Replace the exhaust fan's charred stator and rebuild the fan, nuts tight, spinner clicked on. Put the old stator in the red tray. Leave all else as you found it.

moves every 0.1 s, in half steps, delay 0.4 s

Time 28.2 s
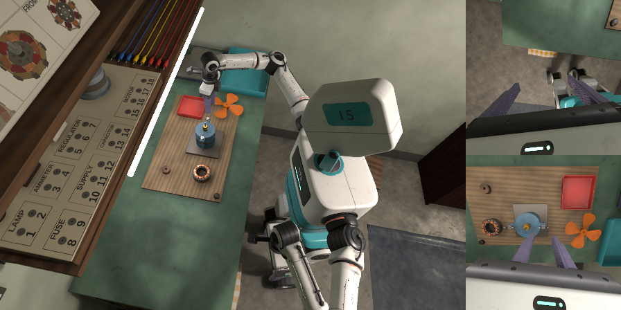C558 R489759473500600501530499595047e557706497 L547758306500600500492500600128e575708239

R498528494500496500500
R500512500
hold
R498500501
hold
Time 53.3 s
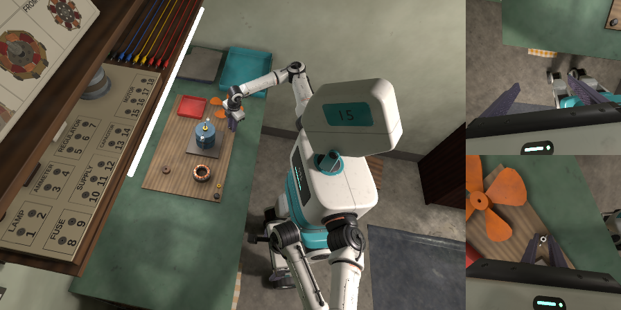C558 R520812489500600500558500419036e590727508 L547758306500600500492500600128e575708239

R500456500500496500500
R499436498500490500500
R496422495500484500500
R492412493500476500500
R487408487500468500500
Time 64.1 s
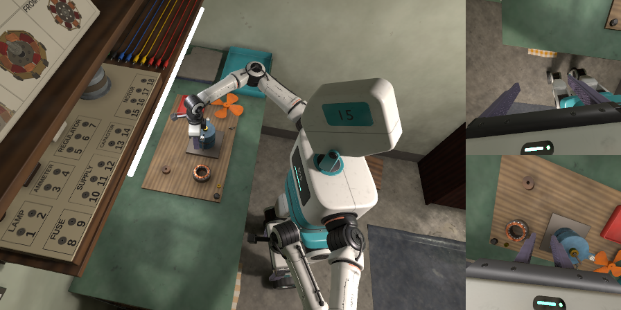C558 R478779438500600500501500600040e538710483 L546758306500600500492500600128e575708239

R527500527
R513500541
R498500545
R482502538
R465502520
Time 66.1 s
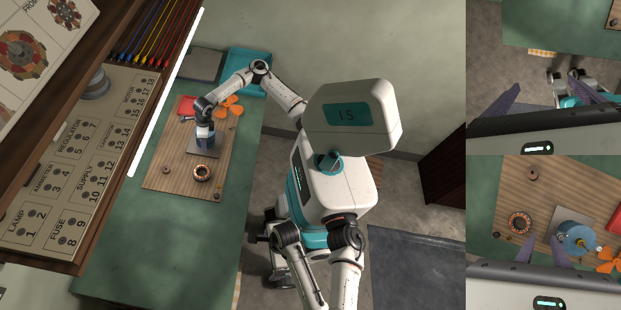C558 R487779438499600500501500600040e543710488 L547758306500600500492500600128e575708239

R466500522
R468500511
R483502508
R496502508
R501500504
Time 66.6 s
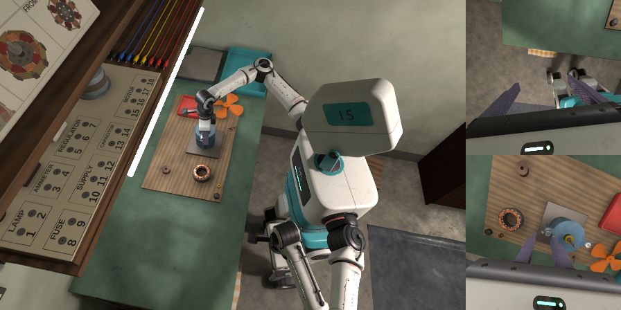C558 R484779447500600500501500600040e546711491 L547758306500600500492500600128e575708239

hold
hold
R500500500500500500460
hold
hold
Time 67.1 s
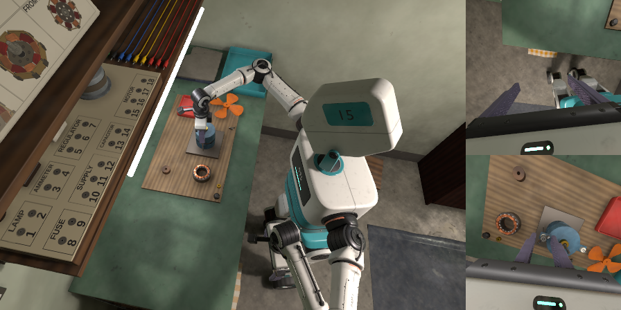C558 R482779449500600500501500600040e545712490 L547758306500600500492500600128e575708239

hold
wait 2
R500500500500494500500
R500500500500454500500e499496498
R500500500500420500500
R500496500500442500500
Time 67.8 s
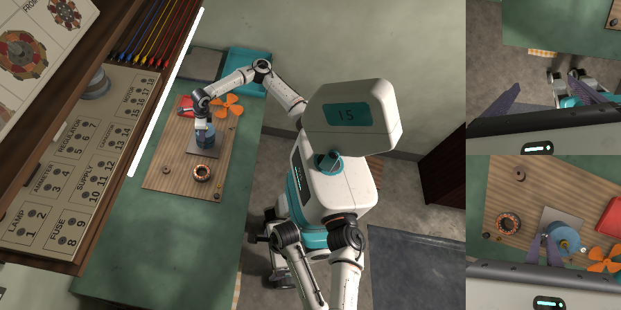C558 R483779449500600500501500600015e545712490 L547758306500600500492500600128e575708239

R500496500500480500500
R500496500
hold
R500500500500500500500
hold
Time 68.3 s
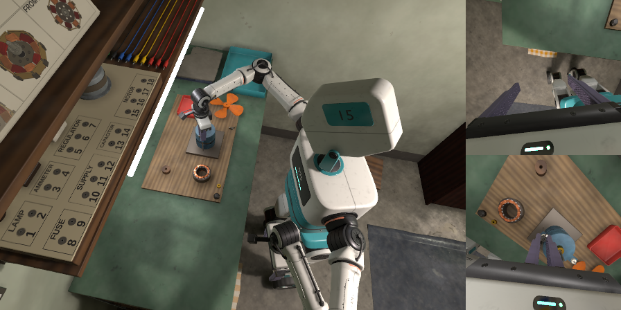C558 R483779449500600500461500592015e545711490 L547758306500600500492500600128e575708239

R500498500
R500488500
R500476500
R502474496
R507478489
R517490473
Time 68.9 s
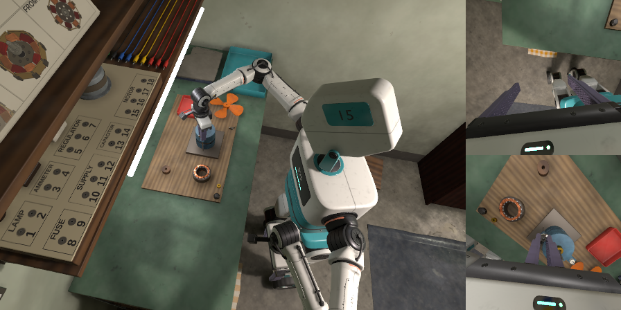C558 R483777449500600500461500592015e545711490 L547758306500600500492500600128e575708239

R526506456
R538526439e493500495
R546540430e492498493
R549552427e487504490
R548558426e479518486
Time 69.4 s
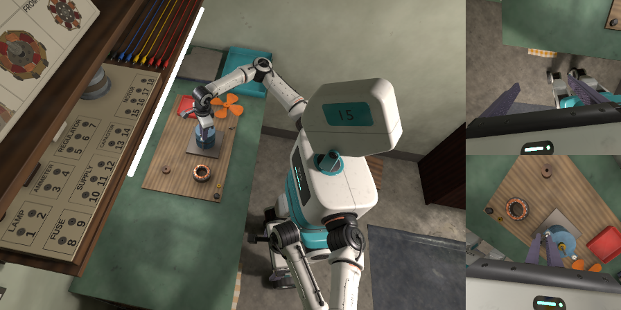C558 R486774443500600500461500592015e545710490 L547758306500600500492500600128e575708239

R545566431e474520480
R541574436
R536580446
R527582458
R516574475
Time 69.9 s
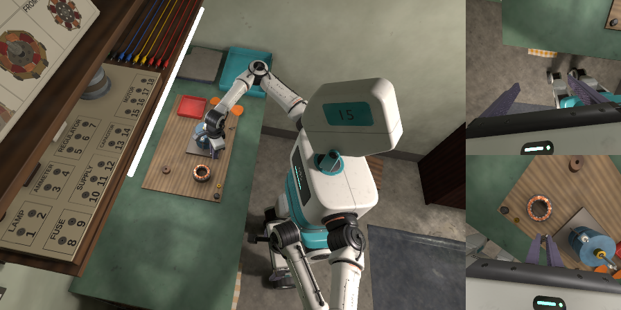C558 R499789424500600501461499592015e540712486 L547758306500600500492500600128e575708239

R507562489
R502542496
R502524499
R501510502
hold
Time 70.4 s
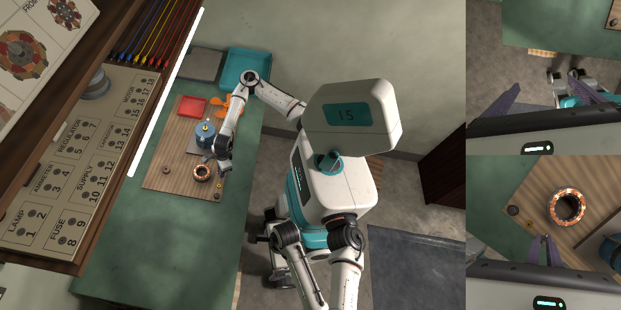C558 R505809414501600500461500592015e533720480 L547758306500600500492500600128e575708239

hold
R500502500500500500521
hold
hold
hold
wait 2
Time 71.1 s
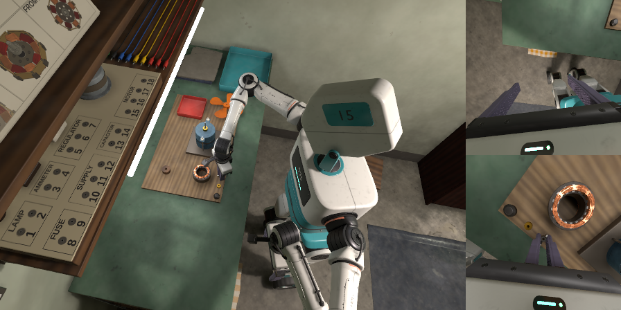C558 R506812414500600500461500592015e533722480 L547758306500600500492500600128e575708239

R500492500
R500476500
R500460503e504476502
R498450507500502500500
R494444518500506500500
R490436536500510500500
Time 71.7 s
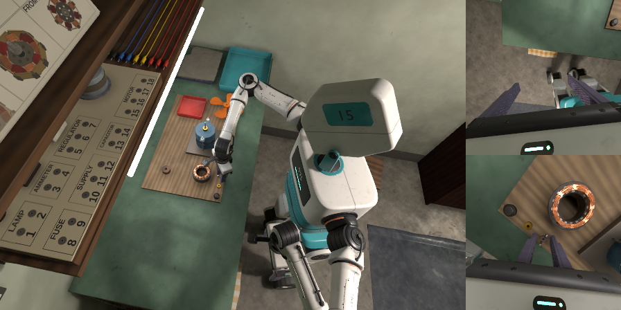C558 R506811414500600500461500592036e533721480 L547758306500600500492500600128e575708239

R486430550500512500500
R486428560502516499500
R484428567502518499500
R482432571500520500500
R479436573500520500500e538482526
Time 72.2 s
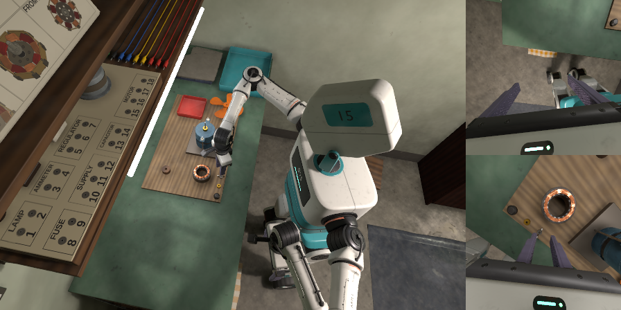C558 R504796420499600500466500594036e540714486 L547758306500600500492500600128e575708239

R479438576502520499500
R480440577502522499500
R480446580502522499500
R478452584502520499500
R476458588503520500500
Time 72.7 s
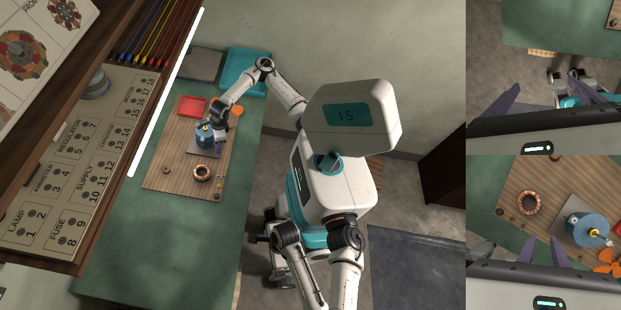C558 R499776439500600499483501599036e551710495 L547758306500600500492500600128e575708239

R476470586501520502500
R480488580500518500500
R484506569502514499500
R485524555503510500500
R488542540503508500500
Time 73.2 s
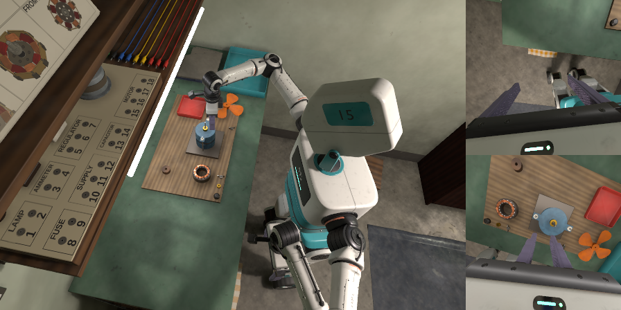C558 R493763462500600500503500600036e557710498 L547758306500600500492500600128e575708239

R493554526501510502500e509506505
R497554515501508502500e509506505
R498540507501506502500
R498526501
R500512500
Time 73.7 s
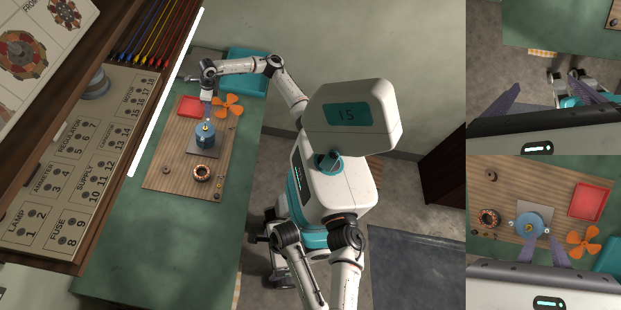C558 R489769477501600500515500599036e559712500 L547758306500600500492500600128e575708239

hold
R500500500
hold
hold
R500512500500500500496
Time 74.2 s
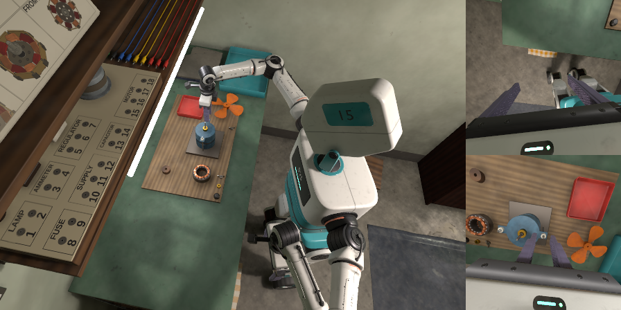C558 R488777479500600500519500598036e560714500 L547758306500600500492500600128e575708239

R500522500
R500524500
R500520500
R500512500
R500506500
hold
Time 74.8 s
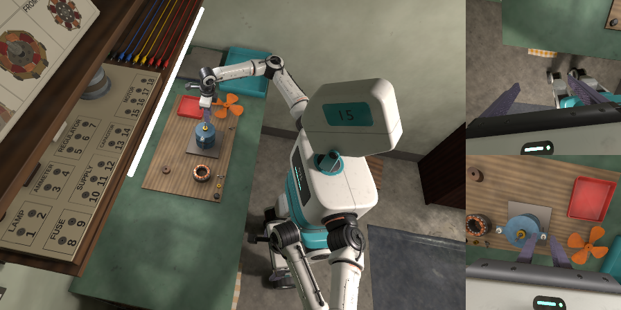C558 R488780479500600500519500598034e560715500 L547758306500600500492500600128e575708239

hold
hold
hold
hold
R500500500500500500468
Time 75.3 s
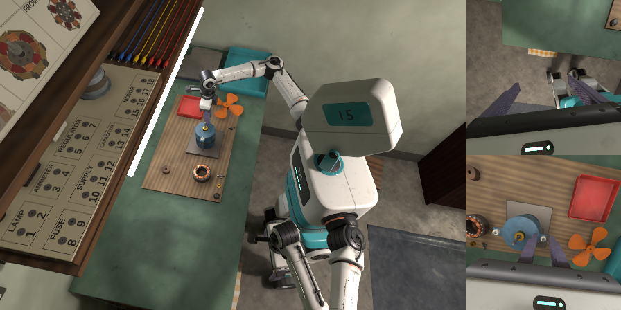C558 R488782479500600500519500598032e560715500 L547758306500600500492500600128e575708239

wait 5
R500494500
R500482500
R499470498
R499462498
R506466501
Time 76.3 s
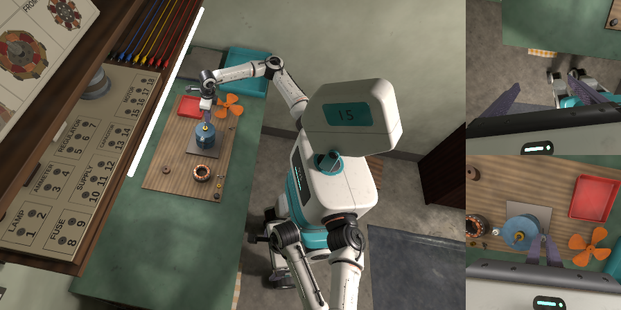C558 R488782479500600500519500598014e560715500 L547758306500600500492500600128e575708239

R516480500
R532496498
R553510496499500498500
R570530495
R581550492
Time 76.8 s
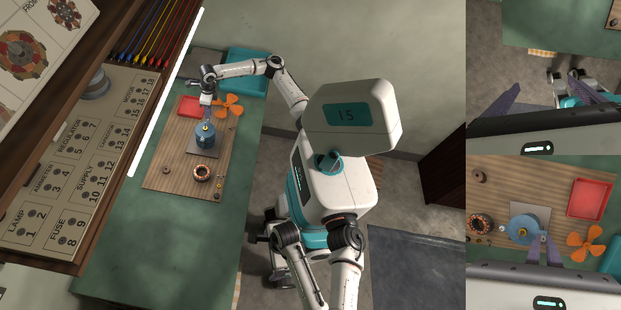C558 R490774478500600500519500598014e561714501 L547758306500600500492500600128e575708239

R579566493
R569580493
R553590496
R537594496
R523586497
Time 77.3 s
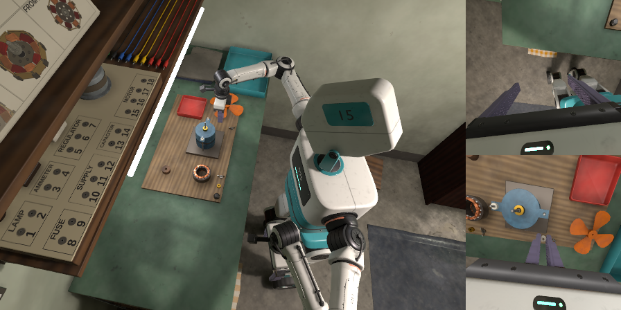C558 R508784477500600500519500598014e577721506 L547758306500600500492500600128e575708239

R510572500
R503552500
R501534502
R501518502
hold
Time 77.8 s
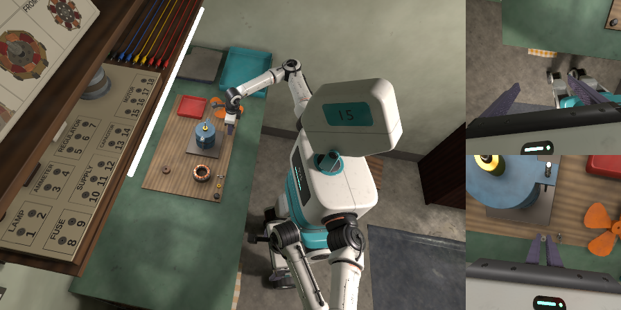C558 R517807476501600500519500598014e583724507 L547758306500600500492500600128e575708239

hold
R499500498500500500518
hold
hold
hold
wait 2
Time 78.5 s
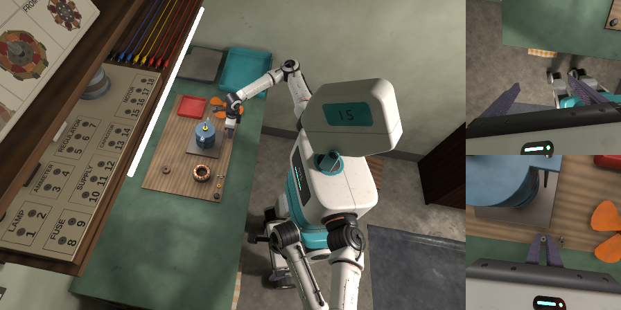C558 R518812476500600500519500598014e583724507 L547758306500600500492500600128e575708239

R500492500
R500478500
R499456498
R495438497
R487424490
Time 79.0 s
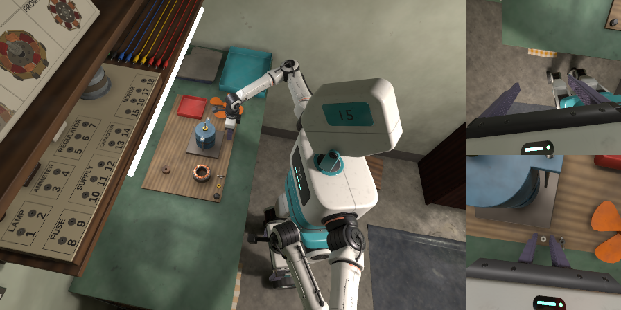C558 R518812476500600500519500598032e583724507 L547758306500600500492500600128e575708239

R478414482
R467412475
R461416470e450476489
R454420465e442468485
R448426460e433462480
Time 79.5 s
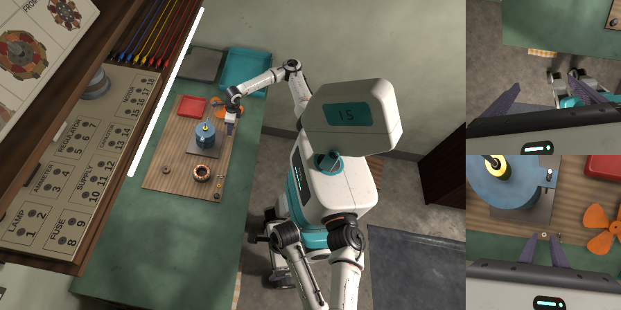C558 R516796475500600500519500598032e582723507 L547758306500600500492500600128e575708239

R442434457e430458474
R438442452e428460468
R437454450
R438470452
R443490458
